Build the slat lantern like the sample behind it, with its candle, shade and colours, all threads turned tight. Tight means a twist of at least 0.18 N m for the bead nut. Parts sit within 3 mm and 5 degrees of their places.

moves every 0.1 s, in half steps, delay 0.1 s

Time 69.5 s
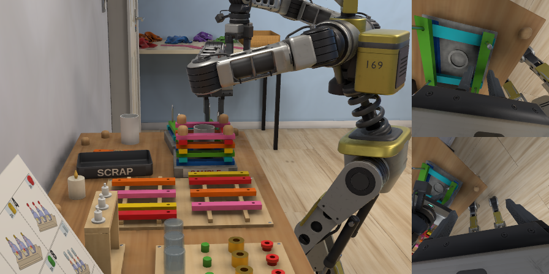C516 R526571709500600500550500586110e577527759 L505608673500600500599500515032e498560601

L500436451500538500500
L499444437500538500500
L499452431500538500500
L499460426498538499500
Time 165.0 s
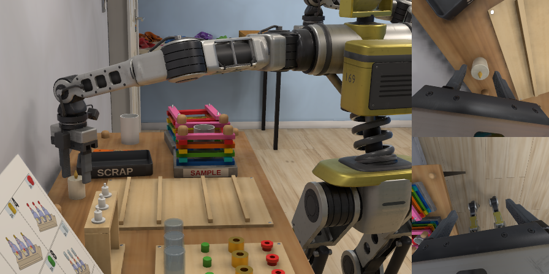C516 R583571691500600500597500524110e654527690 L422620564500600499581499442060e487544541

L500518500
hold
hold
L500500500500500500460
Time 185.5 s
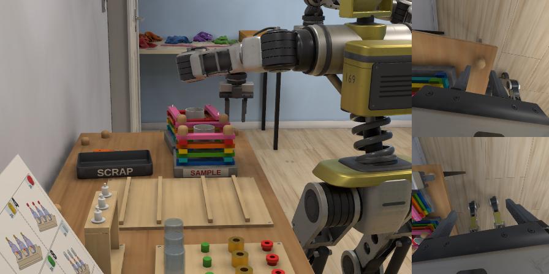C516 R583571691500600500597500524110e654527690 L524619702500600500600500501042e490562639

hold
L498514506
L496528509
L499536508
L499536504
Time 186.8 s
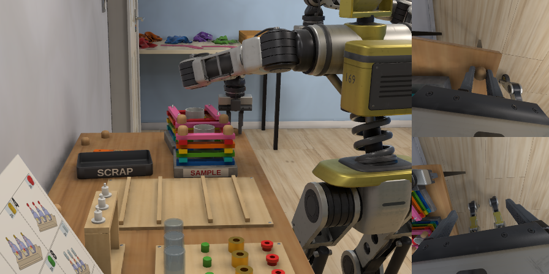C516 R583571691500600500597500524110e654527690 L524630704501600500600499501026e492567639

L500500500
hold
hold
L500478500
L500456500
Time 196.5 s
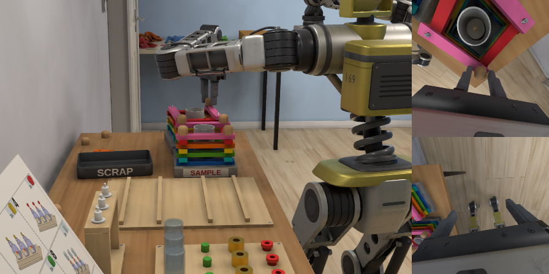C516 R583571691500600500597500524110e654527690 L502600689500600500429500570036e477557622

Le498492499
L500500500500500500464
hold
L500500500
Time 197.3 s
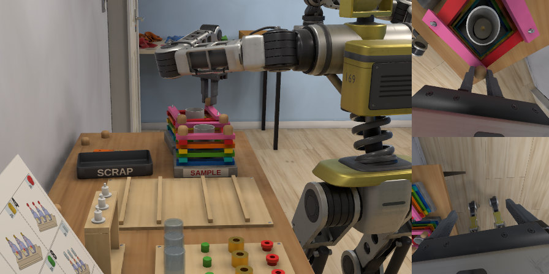C516 R583571691500600500597500524110e654527690 L502600689500600500427500568026e477556622

L500500500500604500500
L500500500500608500500
L500500500500608500500
L500500500500608500500e498492499
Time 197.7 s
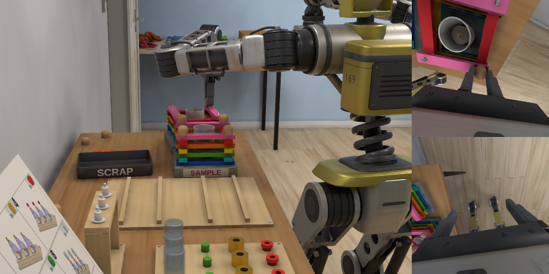C516 R583571691500600500597500524110e654527690 L502600689500600500490500599026e477556622

L500500500500608500500
L500500500500608500500
L500500500500608500500
L500500500500608500500
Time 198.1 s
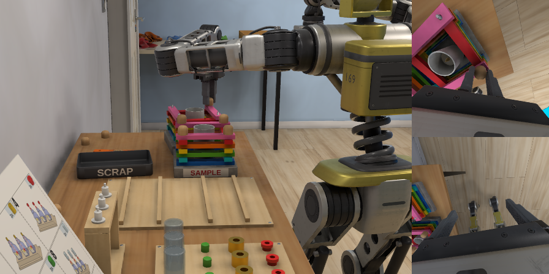C516 R583571691500600500597500524110e654527690 L502600689500600500565500576026e477555622

L500500500500608500500e498490499
L500500500500608500500
L500500500500608500500
L500500500500610500500
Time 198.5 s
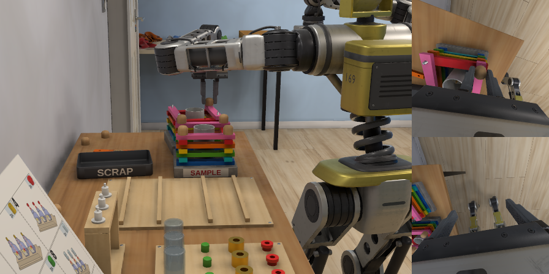C516 R583571691500600500597500524110e654527690 L502600689500600500600500505026e476554622

L500500500500610500500
L500500500500608500500
L500500500500608500500e498490499
L500500500500608500500
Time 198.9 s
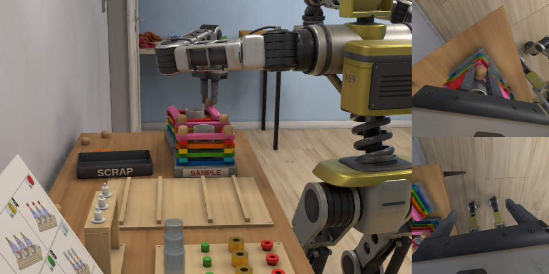C516 R583571691500600500597500524110e654527690 L502600689500600500572500430026e476554622

L500500500500608500500
L500500500500608500500
L500500500500608500500
L500500500500608500500
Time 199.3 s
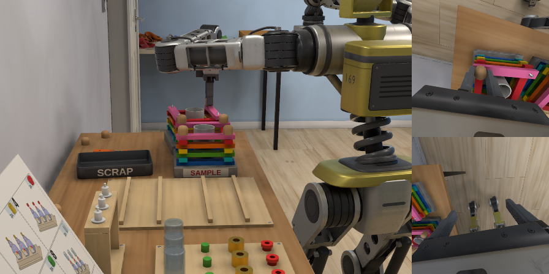C516 R583571691500600500597500524110e654528690 L502600689500600500489500401026e476553622

L500500500500608500500
L500500500500608500500e499494497
L500500500500608500500
L500500500500608500500
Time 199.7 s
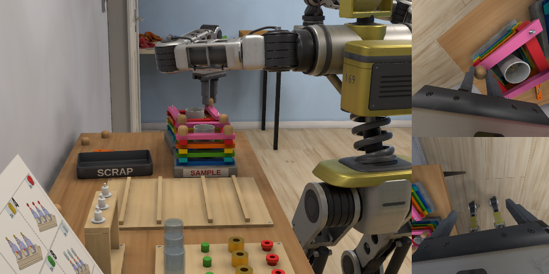C516 R583571691500600500597500525110e654527690 L502600689500600500420500440026e476552622

L500500500500608500500
L500500500500602500500
L500500500500564500500
hold
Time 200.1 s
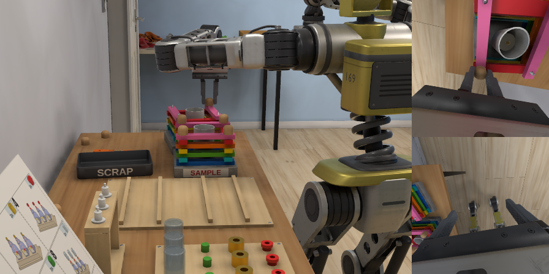C516 R583571691500600500597500524110e654527690 L502600689500600500401500511026e476552622

hold
L500500500500500500500
L500500500500500500510
hold
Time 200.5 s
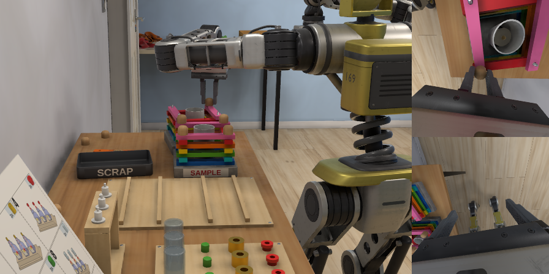C516 R583571691500600500597500524110e654527690 L502600689500600500401500514026e476552622

hold
hold
L500500500500494500500
L500500500500456500500e498492499
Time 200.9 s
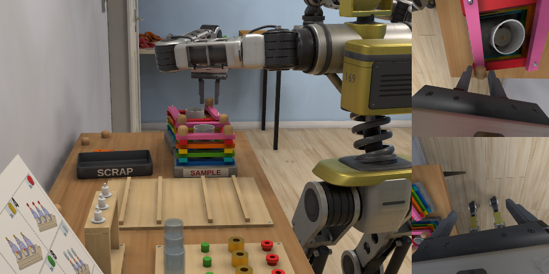C516 R583571691500600500597500524110e654527690 L502600689500600500401500513036e476552622

L500500500500414500500
L500500500500396500500
L500500500500392500500
L500500500500392500500
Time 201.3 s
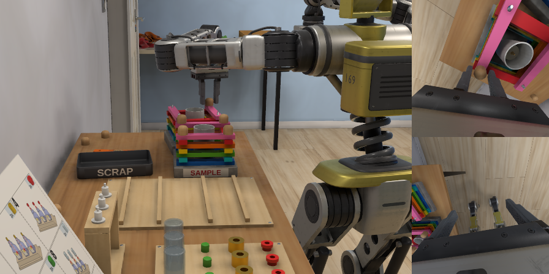C516 R583571691500600500597500524110e654528690 L502601689500600500417500444036e476552622

L500500500500392500500
L500500500500392500500e500498500
L500500500500392500500
L500500500500392500500
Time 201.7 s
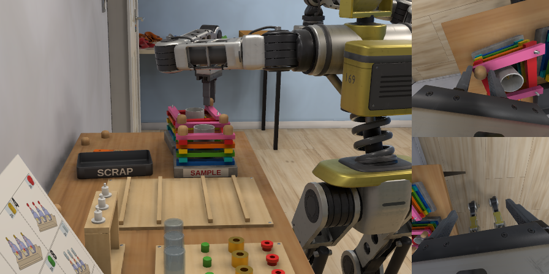C516 R583571691500600500597500525110e654527690 L502600689500600500483500401036e476552622

L500502500500392500500
L500500500500392500500
L500500500500392500500e500500500
L500500500500392500500
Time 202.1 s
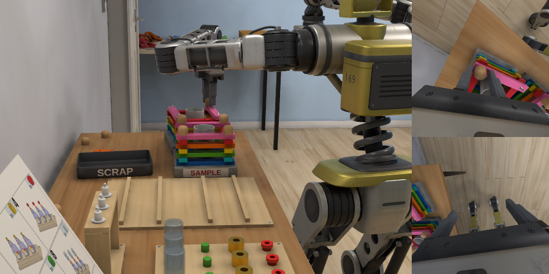C516 R583571691500600500597500524110e654527690 L502601689500600500560500420036e476553622

L500500500500392500500
L500500500500392500500
L500500500500392500500
L500500500500392500500e500500500
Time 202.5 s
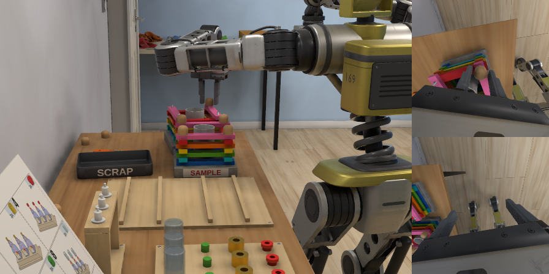C516 R583571691500600500597500524110e654527690 L502600689500600500599500489036e477555622

L500500500500392500500
L500500500500392500500
L500500500501392498500
L500500500500392500500e500500500
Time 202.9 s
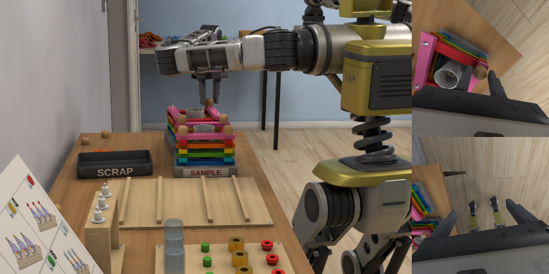C516 R583571691500600500597500524110e654527690 L502601689500600500583500556036e477555622

L500500500500392500500
L502500501500392500500
L500500500500392500500
L500500500500392500500e500502500
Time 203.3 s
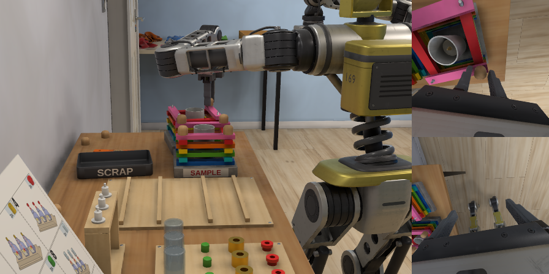C516 R583571691500600500597500524110e654527690 L502601689500600500516500599036e477556622

L500500500500392500500
L500500500500392500500
L500500500500400500500
L500500500500436500500
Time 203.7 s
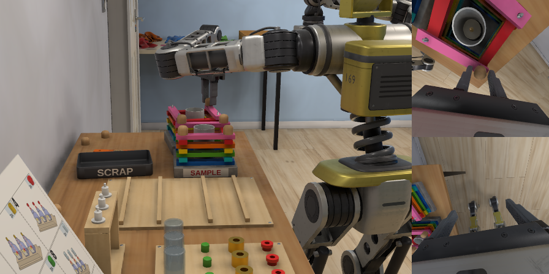C516 R583571691500600500597500524110e654528690 L502601689500600500433500574036e477557623

hold
L500500500
L500500500500500500464
hold
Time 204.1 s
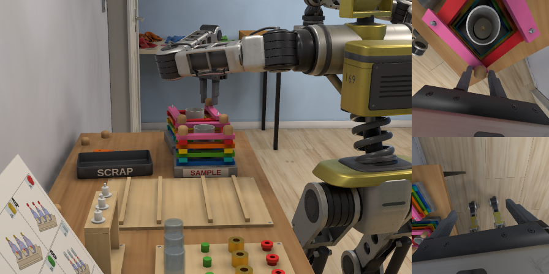C516 R583571691500600500597500524110e654527690 L502600689500600500426500567036e477557623

hold
hold
L500500500500508500500e498492499
L500500500500546500500e498490499
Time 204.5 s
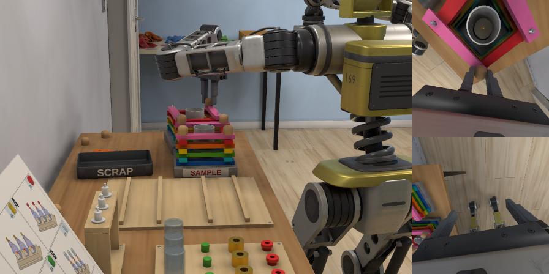C516 R583571691500600500597500524110e654528690 L502600689500600500426500567026e477557623

L500500500500586500500
L500500500500604500500
L500500500500608500500
L500500500500608500500
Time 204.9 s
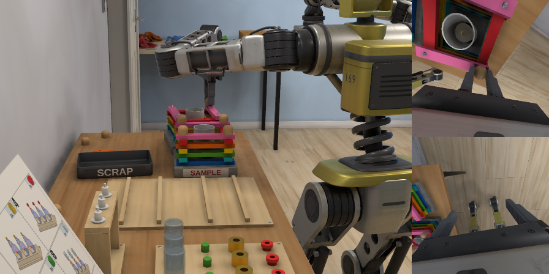C516 R583571691500600500597500524110e654527690 L502601689500600500490500599026e477556622

L500500500500608500500
L500500500500608500500e498492499
L500500500500608500500
L500500500500608500500
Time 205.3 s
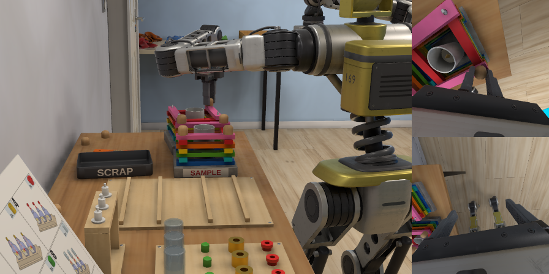C516 R583571691500600500597500524110e654527690 L502601689500600500557500582026e477555622

L499500502500608500500
L499500502500608500500
L499500502500608500500e498490499
L500500500500608500500
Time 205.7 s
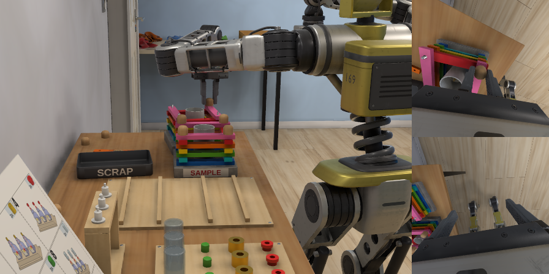C516 R583571691500600500597500524110e654527690 L502601689500600500599500515026e477555622

L500500500500608500500
L500500500500608500500
L500500500500608500500
L500500500500610500500
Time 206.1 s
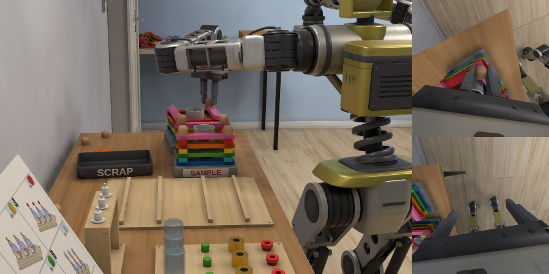C516 R583571691500600500597500524110e654528690 L502601689500600500579500439026e476554622

L500500500500610500500e498490499
L500500500500608500500
L500500500500608500500
L500500500500608500500
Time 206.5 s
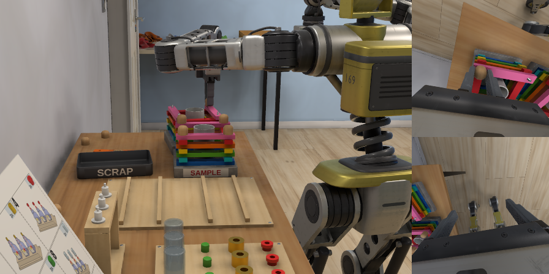C516 R583571691500600500597500524110e654528690 L502601689500600500509500400026e476553622

L500500500500608500500
L500500500500608500500
L500500500500608500500
L500500500500608500500e500494500
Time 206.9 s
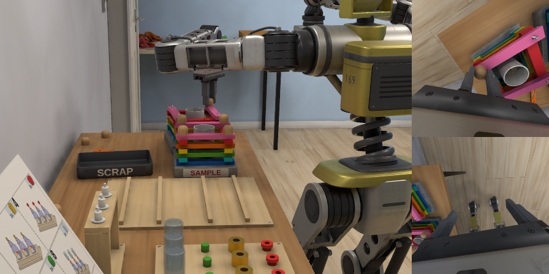C516 R583571691500600500597500524110e654528690 L502601689500600500427500432026e476553622

L500500500500608500500
L500500500500608500500
L500500500500602500500
L500500500500564500500
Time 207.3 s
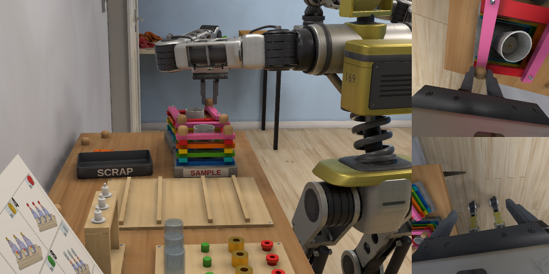C516 R583571691500600500597500524110e654527690 L502601689500600500400500496026e476552622

hold
hold
hold
L500500500500500500510
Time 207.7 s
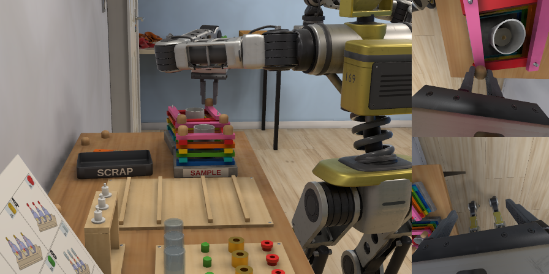C516 R583571691500600500597500524110e654527690 L502601689500600500401500514026e476552622

hold
hold
hold
L500500500500476500500
L500500500500432500500e498492499
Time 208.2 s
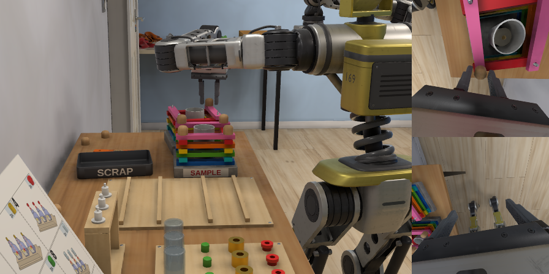C516 R583571691500600500597500524110e654527690 L502601689500600500401500514036e476552622

L500500500500402500500
L500500500500394500500
L500500500500392500500
L500500500500392500500
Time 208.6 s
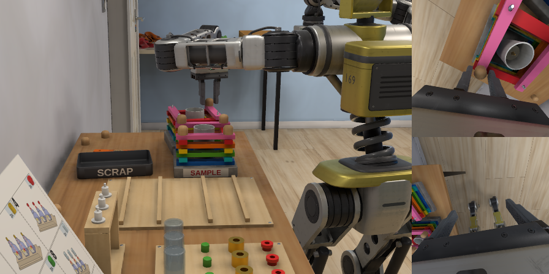C516 R583571691500600500597500524110e654528690 L502601689500600500417500444036e476552622

L500500500500392500500
L500500500500392500500
L500500500500392500500e501498503
L500500500500392500500
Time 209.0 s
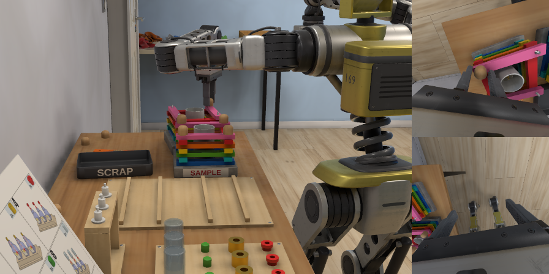C516 R583571691500600500597500524110e654528690 L502601689500600500483500401036e476553622

L500500500500392500500
L500502500498392499500
L500500500498392499500
L500500500500392500500e500500500
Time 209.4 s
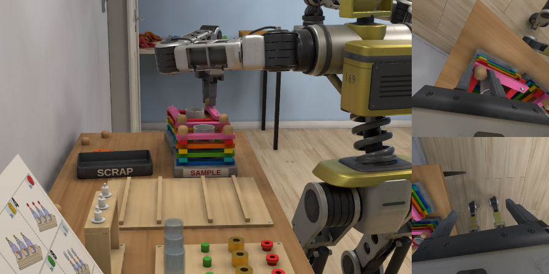C516 R583571691500600500597500524110e654527690 L502601689500600500560500420036e476554622

L500500500500392500500
L500498500500392500500
L500500500500392500500
L500500500500392500500e499500497
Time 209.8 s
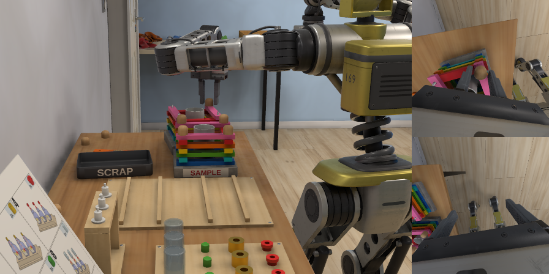C516 R583571691500600500597500524110e654527690 L502601689500600500599500489036e477555622

L500500500500392500500
L500500500500392500500
L500500500500392500500
L500500500500392500500
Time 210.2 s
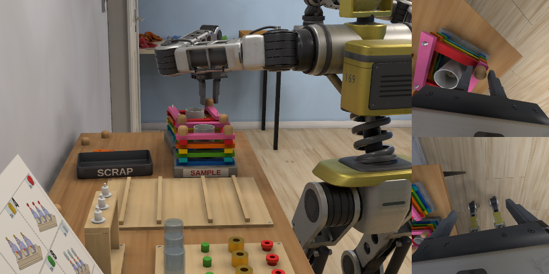C516 R583571691500600500597500524110e654527690 L502601689500600500582500557036e477555622

L500500500500392500500e500500500
L500500500500392500500
L500500500500392500500
L500502500500392500500
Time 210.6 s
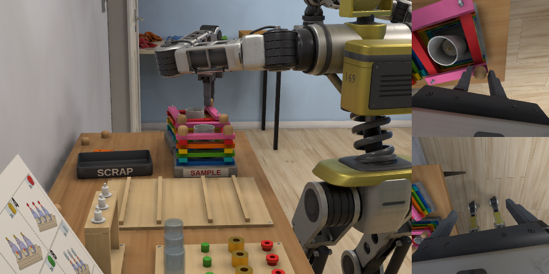C516 R583571691500600500597500524110e654527690 L502601689500600500515500599036e477556622

L500500500500392500500e499502497
L500500500500392500500
L500500500500416500500
L502500501500460500500
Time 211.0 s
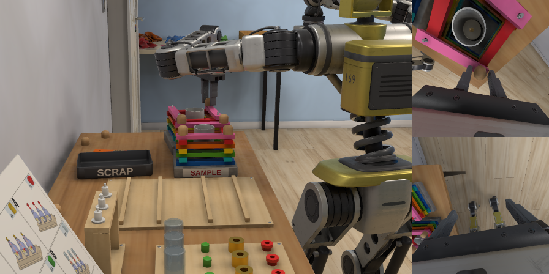C516 R583571691500600500597500524110e654527690 L502601689500600500433500574036e477557622

L500500500
hold
L500500500500500500464
hold
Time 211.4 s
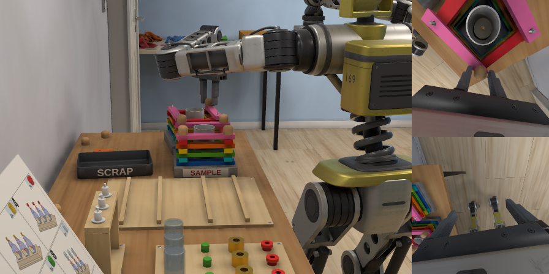C516 R583571691500600500597500524110e654527690 L502601689500600500426500567036e477557622

hold
hold
L500500500500524500500
L500500500500568500500
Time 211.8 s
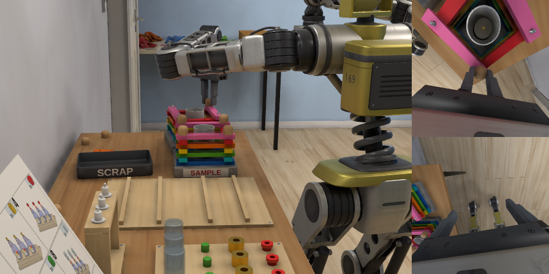C516 R583571691500600500597500524110e654527690 L502601689500600500427500568025e477557622

L500500500500598500500e498492499
L500500500500606500500
L500500500500608500500
L500500500500608500500
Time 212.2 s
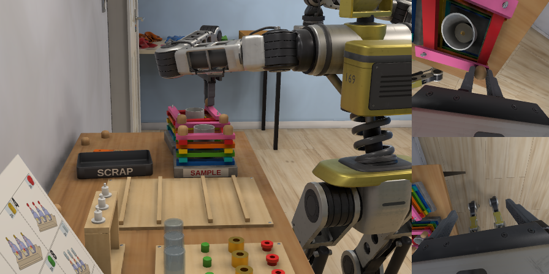C516 R583571691500600500597500524110e654527690 L502601689500600500490500599025e477556622

L500500500500608500500
L500500500500608500500e498490499
L500500500500608500500
L500500500500610500500
